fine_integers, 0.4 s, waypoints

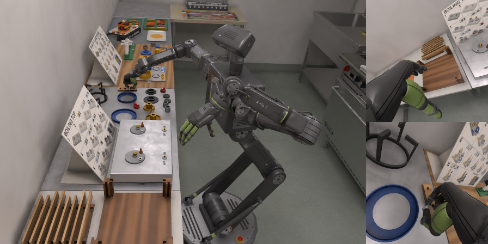R 411 -626 33, -1 0 -100, 64 -77 0, 0, tips 18 35 106, 19 55 108, 7 43 64, -10 41 58, -22 41 53. L 332 372 354, 0 0 -100, -100 0 0, 96, tips 15 12 123, 21 -106 124, 4 -106 125, -13 -107 122, -28 -104 102. Base. Camera 706 1287 1060, -27 -79 -55, -95 29 5
41095,-62640,3343,29525,10711,-108,0,1768,3505,10590,1882,5541,10783,682,4327,6449,-969,4064,5769,-2154,4055,5286,33202,37233,35424,22209,-22211,-14,9600,1502,1197,12309,2112,-10565,12424,400,-10619,12530,-1256,-10691,12154,-2816,-10436,10223,0,0,0

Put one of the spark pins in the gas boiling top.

42124,-52494,5343,28683,12705,-90,9,1789,3959,10422,1964,5082,10552,682,4428,6317,-978,4095,5702,-2138,4104,5143,33221,37355,35391,22204,-22200,1,9600,1501,1197,12309,2112,-10565,12424,400,-10619,12530,-1256,-10691,12154,-2816,-10436,10223,-2,38,-1
